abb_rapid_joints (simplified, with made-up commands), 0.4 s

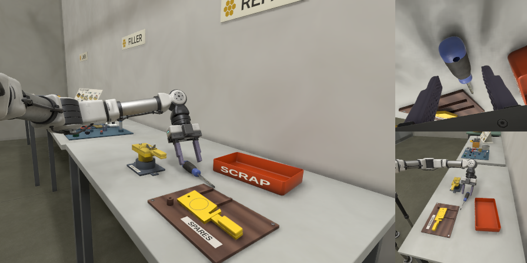R joints -50 73 76 75 77 96 -93, 794 34 43, -18 -51 -84, 93 -38 3, 55. Torso joints 626. Base. Camera 237 -450 285, 76 62 -19, 64 -77 4
MoveAbsJ [-50.4,73.4,76.4,75.1,77.2,95.9,-92.6], v10, fine, tool0;
g_MoveTo 54.8;
Set_torso [626.2];
Set_base [0.0,0.0,0.0];

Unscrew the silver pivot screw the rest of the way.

MoveAbsJ [-50.6,76.6,73.4,78.4,79.2,100.0,-57.8], v150, fine, tool0;
g_MoveTo 19.8;
Set_base [-0.1,0.1,0.0];
